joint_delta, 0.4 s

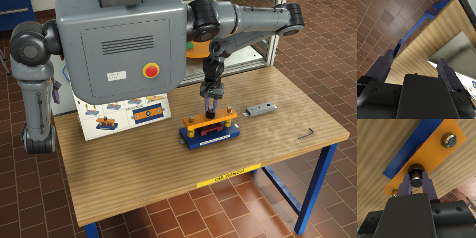R joints 31 83 -79 126 -52 -31 154, 220 -375 156, 0 0 -100, -53 -85 0, 25. L joints -6 10 -3 115 29 -110 17, 380 300 195, 0 0 -100, 63 -77 0, 94. Torso joints 664. Base. Camera -938 119 1144, 73 -22 -64, -29 -96 0

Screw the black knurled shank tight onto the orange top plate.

R500500501499499501535475 L500500500500500499500500 B500500500
